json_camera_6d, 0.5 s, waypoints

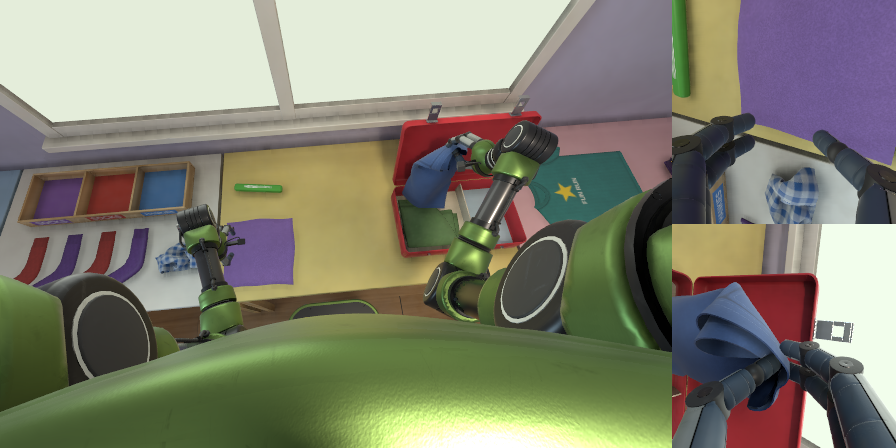R 335 -222 800, -36 -50 79, -24 -77 -59, 0, tips 0 -12 142, 12 5 146, -12 3 146. L -353 68 936, -3 2 100, 9 100 -2, 54, tips 0 36 145, 12 -35 146, -12 -35 147. Base. Head -6 69. Camera 1001, 0 -36 -93
{"right": {"position": [0.335, -0.222, 0.800], "rotation": [-0.902, 0.404, -0.153, -0.243, -0.768, -0.592], "gripper": 0.000, "thumb": [0.000, -0.012, 0.142], "index": [0.012, 0.005, 0.146], "middle": [-0.012, 0.003, 0.146]}, "left": {"position": [-0.353, 0.068, 0.936], "rotation": [0.995, -0.090, 0.034, 0.090, 0.996, -0.017], "gripper": 0.054, "thumb": [0.000, 0.036, 0.145], "index": [0.012, -0.035, 0.146], "middle": [-0.012, -0.035, 0.147]}, "base": [0.000, 0.000, 0.000], "head": [-0.098, 1.201]}

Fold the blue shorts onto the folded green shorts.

{"right": {"position": [0.337, -0.213, 0.796], "rotation": [-0.902, 0.404, -0.152, -0.244, -0.768, -0.593], "gripper": 0.000, "thumb": [0.000, 0.004, 0.135], "index": [0.012, -0.012, 0.137], "middle": [-0.012, -0.011, 0.137]}, "left": {"position": [-0.353, 0.068, 0.936], "rotation": [0.995, -0.090, 0.033, 0.091, 0.996, -0.017], "gripper": 0.055, "thumb": [0.000, 0.036, 0.145], "index": [0.012, -0.035, 0.146], "middle": [-0.012, -0.035, 0.147]}, "base": [0.000, 0.000, 0.000], "head": [-0.096, 1.200]}
